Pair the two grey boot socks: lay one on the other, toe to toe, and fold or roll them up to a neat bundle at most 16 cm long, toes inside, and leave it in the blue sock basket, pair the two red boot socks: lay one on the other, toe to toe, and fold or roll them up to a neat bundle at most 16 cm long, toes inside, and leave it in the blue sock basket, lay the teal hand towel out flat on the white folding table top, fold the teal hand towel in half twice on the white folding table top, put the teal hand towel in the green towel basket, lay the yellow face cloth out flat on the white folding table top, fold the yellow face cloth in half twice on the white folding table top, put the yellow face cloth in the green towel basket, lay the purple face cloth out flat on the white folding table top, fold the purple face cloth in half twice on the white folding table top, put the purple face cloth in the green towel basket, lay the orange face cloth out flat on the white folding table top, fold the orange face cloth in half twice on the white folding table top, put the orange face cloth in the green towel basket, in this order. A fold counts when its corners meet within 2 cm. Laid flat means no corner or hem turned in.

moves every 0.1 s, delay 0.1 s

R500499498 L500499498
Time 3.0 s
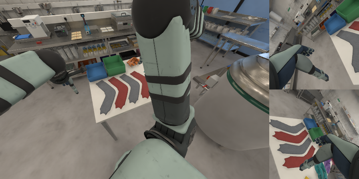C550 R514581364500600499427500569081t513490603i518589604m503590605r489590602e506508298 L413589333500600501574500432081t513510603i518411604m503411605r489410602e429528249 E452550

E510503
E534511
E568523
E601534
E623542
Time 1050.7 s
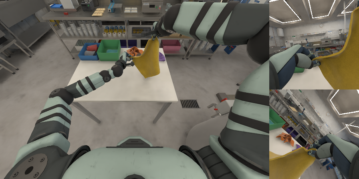C556 R525569391498591541505459591000t512531605i520539605m505541607r489538603e558520289 L487605394558557559535548420000t512469606i517457606m503459606r490461602e410594304 E500556

R503507508504491500500 L487486507503508514500
R502507508504490501500e516514509 L487485507502508514500
R501507508504490501500e515515509 L488485507502508514500m501506497
R502508508504490500500 L490484507503508514500
R501508507504490500500 L490484506503508514500
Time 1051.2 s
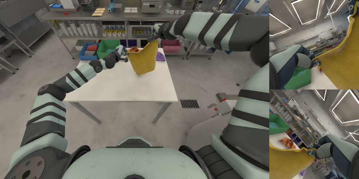C556 R525573396490588546490453588000t512531605i520539605m505541607r489538603e566525291 L480598398550568554510557419000t512469606i517457606m503460606r490461602e406585304 E500556

R500509507504490500500 L489484506502507514500
R500508508504491500500 L490484507502507514500
R499509508504490500500 L491483507503508514500
R499509508504490501500 L492484507503508514500
R499509508504491501500 L492484506503507514500
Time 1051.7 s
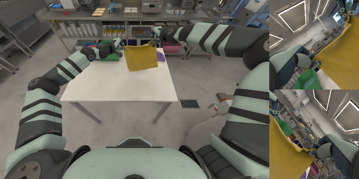C556 R525578401482585549474447581000t512531605i520539605m505541606r489538603e571531295 L475590403539577551483560422000t513469606i517457606m504460606r490461602e406574305 E500556

R499508507503492500500 L493485505502507512500
R499508505503492500500 L494486504502506510500
R499505503502494500500 L496490503501504508500
R499503502502497500500 L498494501501503505500
L499496499
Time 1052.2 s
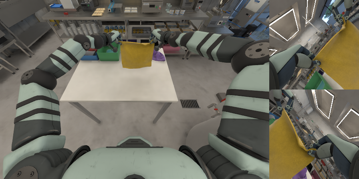C556 R524582405474582551464443574000t512531605i520540605m505541606r489538603e573538299 L471583406528582550463558427000t513469606i517457606m504460606r490461602e409566306 E500556

hold
hold
hold
hold
L500500499
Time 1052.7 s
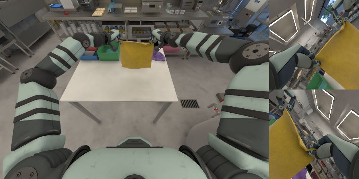C556 R524583405474582551463442573000t512531605i520540605m505541606r489538603e573539300 L471583406528582550461557428000t513469606i517457606m504460606r490461602e409565306 E500556

hold
L500500499
L500500499
hold
hold
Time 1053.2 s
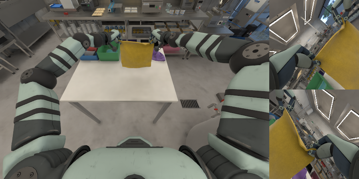C556 R524583405474582551463443573000t512531605i520540605m505541606r489538603e573539299 L471583406528582550461557428000t513469606i517457606m504460606r490461602e409565306 E500556

hold
hold
hold
hold
hold
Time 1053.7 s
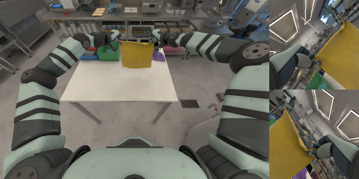C556 R524583405474582551463443573000t512531605i520540605m505541606r489538603e573539299 L471583406528582550461557428000t513469606i517457606m504460606r490461602e409565306 E500556

hold
hold
R500503498500499500500 L499503498
R500508497 L499508497e500508501
R500517495 L498516494e497513501
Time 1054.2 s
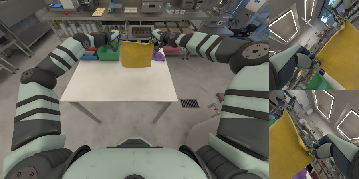C556 R524583405474582551463442573000t512531605i520540605m505541606r489538603e573539300 L470583406528582550461557428000t513469606i517457606m504460606r490461602e409565306 E500556

R499524493 L498523491500500501500e494516499
R499528489 L497527488
R499528484 L496528484
R500527479 L497527478
R500526474 L498526473
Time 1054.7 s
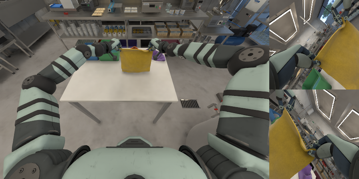C556 R523596401474582551462443573000t513531605i520540605m505541606r489538603e575542300 L469596402527582550460557428000t513469606i517457606m504460606r490461602e403573303 E500556

R500524470 L499524470
R500523468 L499524468
R500523467e514507496 L499523467
R501524467 L499522467
R501524468 L500523468e486515485
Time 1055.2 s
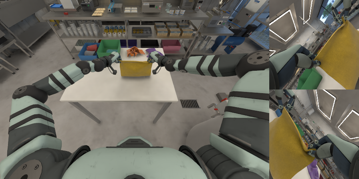C556 R523609386474582551462442573000t513531605i520540605m505541606r489538603e582544298 L468609387527582550460557428000t513469606i517457606m504460606r490461602e393579296 E500556

R500523469500500501500 L500523470500500499500
R500524470 L499524470501500499500
R500524470 L499523470
R501523470 L500524469
R501523470 L500522470
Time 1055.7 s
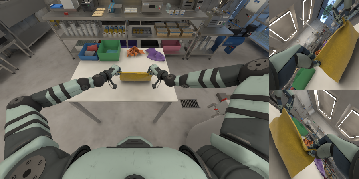C556 R523622370473582551463442573000t513531605i520540605m505541606r489538603e587550297 L468622371527582551461558428000t513469606i517457606m504460606r490461602e386586288 E500556

R501523470501500501500 L500522470501500499500
R501523470 L500523469
R501523470 L499523470e495517485
R500523469501499500500 L500523470501500500500
R500523469502499501500 L500523469502500499500
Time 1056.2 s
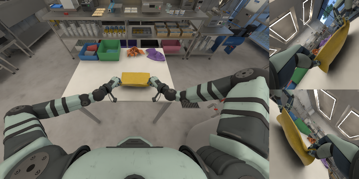C556 R523634355473581552463442572000t513531605i520540605m505541606r489538603e591561299 L468634355528581551461559429000t513469606i517457606m504460606r490461602e382593281 E500556

R500523469502500501500 L500522470
R500520472502500501500 L499519473502500499500
R500517476502500501500 L500516476
R500512483e503527495 L500512482501500499500
R501507490501500500500e505519493 L500507489
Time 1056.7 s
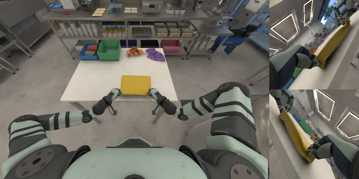C556 R522646340471579554463439571000t513531605i520540605m505541606r489538603e592580299 L467646341529579554462561430000t513469606i517457606m504460606r490461602e382602275 E500556

R501503495501500500500 L500503495
hold
hold
hold
R500500498 L500501498501500500500
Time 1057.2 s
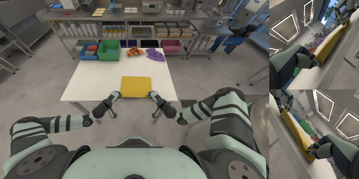C556 R522648338471579554464439570000t513531605i520540605m505541606r489538603e594584297 L468648338529579554462561431000t513469606i517457606m504460606r490461602e382603273 E500556

R500502497501500500500e502509496 L500502498
R500504496502500501500e505514493 L500505497502500499500
R501506497503500501500e505516492 L500506496
R500504498e502511495 L500505497502500499500
R500503500e502508495 L500502500
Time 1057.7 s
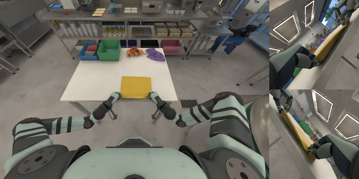C556 R522649337470577557464436568000t513532605i520540605m505541606r489538603e595589295 L467650337530577556463563432000t513469606i517457606m504460606r490461602e382605273 E500556

R500502503e503504496 L500502501
R501500505500500501500e502500498 L500500502
R501499508e500498500 L500499504
R500499511 L500499506
R500500512 L500500506
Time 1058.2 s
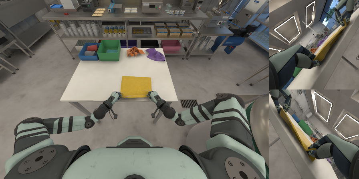C556 R522650340470576557465436568000t513532605i520540605m505541606r489538603e596591293 L468650339531577557463564433000t513469606i517457606m504460606r490461602e383606274 E500556

R500500511 L500500506
R500500508 L500499505
R500500505 L500499503
R501499502
hold
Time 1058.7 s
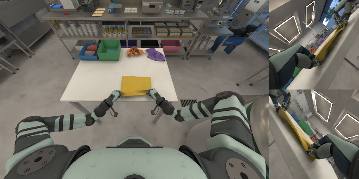C556 R522650344470577557465436568000t513532605i520540605m505541606r489538603e595588295 L468650342531577556463564433000t513469606i517457606m504460606r490461602e384605275 E500556

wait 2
R500500498 L500499498
R500499496 L499498497
R500497493 L499496495
R501496491500501499500 L499495493
R501496489 L500495491
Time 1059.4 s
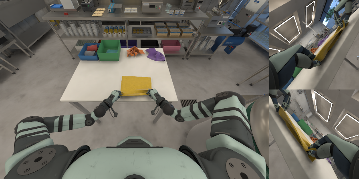C556 R522649343470577557465436568000t513532605i520540605m505541606r489538603e596588294 L468650341531577556463564433000t513469606i517457606m504460606r490461602e383605274 E500556

R501496488 L500496490
R501497489501500501500 L500496489501500499500
R501497489502500501500 L500497489502500499500
R501498490502500501500 L500497489502500499500
R502498492502500501500e505509492 L500498489502500499500
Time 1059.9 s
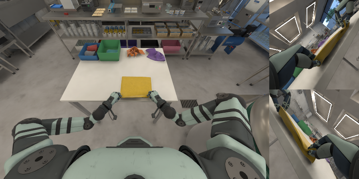C556 R523648338470576558465435568000t513531605i520540605m505541606r489538603e597590293 L468648336531576557464565434000t513469605i517457606m504460606r490461602e382605272 E500556

R501498495e506508491 L501498491
R501499496501500500500e505506493 L501499494
hold
hold
hold
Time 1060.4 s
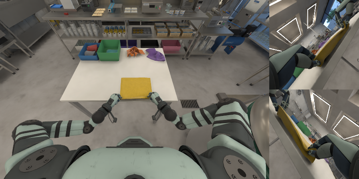C556 R523647336470575559466433566000t513531605i520540605m505541606r489538603e599594290 L468647333532575559464567435000t513469605i517457606m504460606r490461602e382606271 E500556

hold
R500497498500500501500 L500496498
R500493497498501502500 L500493498500499500500
R500488497496503504500 L500488499499497500500
R500484497495503505500 L500484499497497501500
R500483499492503505500 L501482500495497502500
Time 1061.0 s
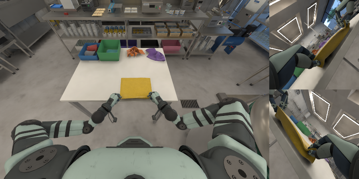C556 R523645335469575558469434569000t512531605i520540605m505541606r489538603e600592289 L468644333531575559466566433000t513469605i517457606m504460606r490461602e382606271 E500556

R500483502489503504500 L501482503492496502500e498490505
R500484506487502503500 L502483507490496502500
R499485509487501502500 L502484510488497503500
R500488511487502502500 L502486512488498503500
R501491511488502501500 L501489512489497503500e502463522
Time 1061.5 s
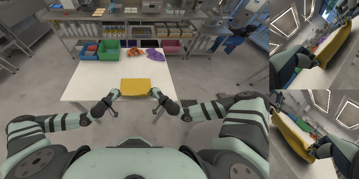C556 R522636337465583545477446581000t512531605i520540605m505541606r489538603e603576289 L469636336524584548468554422000t513469606i517457606m504460606r490461602e380598275 E500556

R501491512487501501500 L500491513489497503500e506460526
R501493512487501501500 L500493514489497503500e513460530
R502495513486501501500 L498495515487497503500e518463529
R502496513486500501500 L498496516486497503500e520471527
R502496514486499501500 L499496516485496503500e522478524
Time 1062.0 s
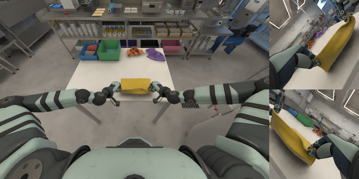C556 R523633343464589526480465592000t512531605i520540605m505541606r489538603e600557289 L469631343518593532470537412000t513469606i517457606m504460606r490461602e385579288 E500556

R501497514486499501500e488485506 L500496516485496503500
R501496515486499501500e489489506 L500497517486497502500
R501498515486500501500 L500498517486498502500
R500497516487500501500 L501497518486498502500
R500499517487499501500 L501498519486497502500
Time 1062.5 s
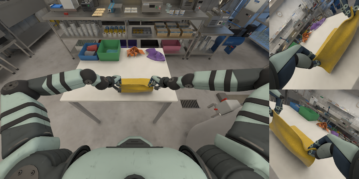C556 R523632351461592502480489597000t512531605i520540605m505541606r489538603e594549292 L469630352514599508474512404000t513469606i517457606m504460606r490461602e395570298 E500556

R501501517487500501500 L501502519487498501500
R501504517487501501500 L501506520487498500500
R500508518488502501500 L500510521487498500500
R500511518488502501500 L500512520487498501500
R501512517488501502500 L501514519487499501500
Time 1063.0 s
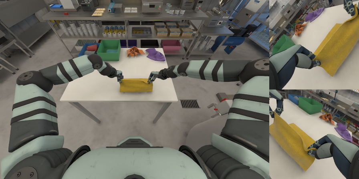C556 R524633360459589481481512597000t512531605i520540605m505541606r489538603e586549298 L469632362512598484478487403000t512469606i517457606m504460606r490461602e406567305 E500556

R501512515489500502500 L501515517488500500500
R500512513491500501500 L501515515489500500500
R499512510492500500500 L500515512491500500500
R499510507494500500500 L500512508493500500500
R500507504496500500500 L499508505496500500500
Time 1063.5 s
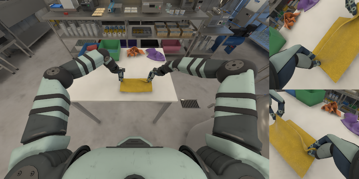C556 R524640367456583465481530593000t512531605i520540605m505541606r489538603e577556305 L470640370512592463479466408000t512469606i517457606m504460606r490461602e422569311 E500556

R500503501 L499503502
R500501499
R500499499500500500500 L500500498500500500500
R500499499
hold
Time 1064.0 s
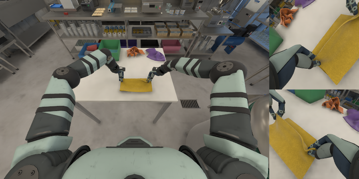C556 R524642369456581461481534592000t512531605i520540605m505541606r489538603e575559306 L470643372512591460479463410000t512469606i517457606m504460606r490461602e427570313 E500556

hold
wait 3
R500499500 L499499499
R500500502 L499500500499500500500
R499501504499500500500 L500501501
R500502505 L500502502499500501500
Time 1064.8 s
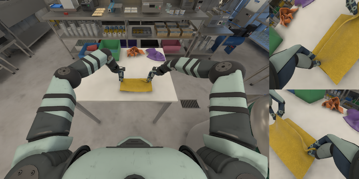C556 R524642369456581461481534592000t512531605i520540605m505541606r489538603e575559307 L469643372512590459479462410000t512469606i517457606m504460606r490461602e428571313 E500556

R500503507499499500500 L499504504499500501500
R499503507 L500504504
R499504508499500500500 L500505504499500500500
R499504507 L499505504
R500504507 L500504504
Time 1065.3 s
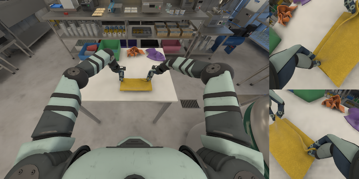C556 R524645374456580459480536591000t512531605i520540605m505541606r489538603e570563309 L469645375511590457479460411000t512469606i517457606m504460606r490461602e435572314 E500556

R500504505 L500504504
R500503503 L500503502
R500502502 L500502500
hold
hold
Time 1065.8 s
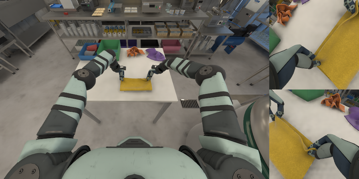C556 R524647376456580459481536591000t512531605i520540605m505541606r489538603e567567310 L470647378511590457479460411000t512469606i517457606m504460606r490461602e442574314 E500556

hold
hold
L499499496
R499498498 L499499495
L499498495
hold
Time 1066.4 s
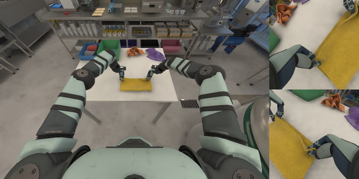C556 R524647376456580459481536591000t512531605i520540605m505541606r489538603e567567310 L470647377511590457479460411000t512469606i517457606m504460606r490461602e441574314 E500556

L499499496
hold
hold
hold
L499499498
R500499499 L500499499
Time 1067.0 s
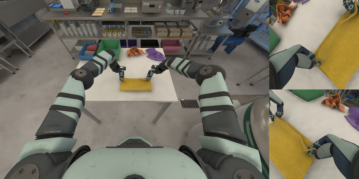C556 R524646376456580459481536591000t512531605i520540605m505541606r489538603e567566310 L469647377511590457479460411000t512469606i517457606m504460606r490461602e440574314 E500556

R502499499 L501500500
R503499499501500501500 L501500501501501500500e517507500
R503499499 L501500501e516507499
R503500499501500500500 L501500501501500500500e514506499
L500499500
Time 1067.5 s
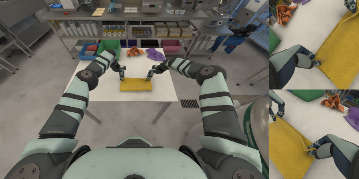C556 R525646377455580460480535592000t512531605i520540605m505541606r489538603e568567310 L470647379511590457478460411000t512469606i517457606m504460606r490461602e445575314 E500556

R501499498 L500499499
L499499498
hold
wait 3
Rt502517493i496491496m499494496r500501500 Lt502480492i500511495m499503497r499499500
Rt501507497i498500499m499503498r500507500 Lt501491496i501501499m499495499r499493500
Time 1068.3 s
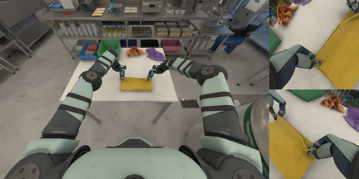C556 R526646377455580460480535592000t512531605i520540605m505541606r489538603e569566310 L470647380511590458478461411000t512469606i517457606m504460606r490461602e448576314 E500556

Rt501495500i500512501m499514501r500514500 Lt500504499i500489501m499490499r499485500
Rt502491500i501515501m500512500r500514500 Lt500510499i499486500m500486500r500484500
Rt502489500i500517500m500513499 Lt500512500i499486499m501486500
R500499499501500500500t501493500i499509500m500506499r500507500 Lt500508500i500493499m500492500r501494500
Ri500503499 Lt500503500i500498499m500497500
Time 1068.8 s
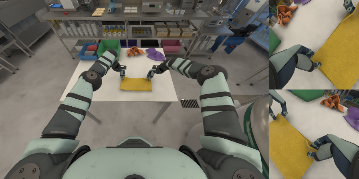C556 R525646377455580460480535592017t512525604i518554606m504554606r489553602e569566310 L470647380511590458478461411017t513475604i518445606m503446605r489446602e448576314 E500556

Ri500499500 Li500501500
hold
hold
Rt500501500
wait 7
Rt500496500i500503500m500503500r500504500 Lt500504500i500496500m500496500r500495500
R499498499t500493500i500507500m500507500r500508500 L499498497t500507500i500493500m500493500r500492500
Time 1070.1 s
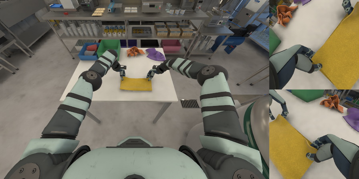C556 R526646377455580461480534592022t513522604i518557605m503557605r489557602e569566310 L470647380511590458478461411023t513478604i518443605m503443605r490443602e448576314 E500556

Rt500490500i500510500m500510500r500510500 Lt500510500i500490500m500490500r500490500
Rt500489500i500511500m500511500r500511500 Lt500511500i500489500m500489500r500489500
Rt500491500i500509500m500509500r500509500 Lt500509500
Rt500494500m500505500 Li500495500m500495500
hold
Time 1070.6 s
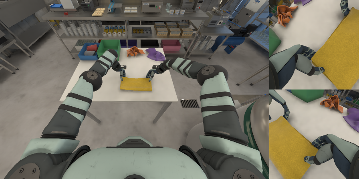C556 R525646377455580461480534592049t513509604i518570606m503571605r489571603e569566310 L470647380511590458478461411049t513491604i518430605m503430605r490429602e449576314 E500556

hold
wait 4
R500498499 L499498497
hold
R500498499 L500498497
L500498496
